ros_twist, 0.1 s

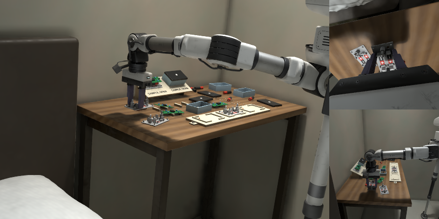R 776 322 55, -1 -2 -100, 100 5 -1, 45. Base. Camera -402 1391 480, 67 -70 -27, -70 -71 9

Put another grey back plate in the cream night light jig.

twist: {linear: {x: -0.121, y: -0.144, z: 0.092}, angular: {x: 0.02, y: -0.03, z: -0.04}}
gripper: {position: 0.039}
cmd_vel: {linear: {x: 0.000, y: 0.000}, angular: {z: 0.00}}
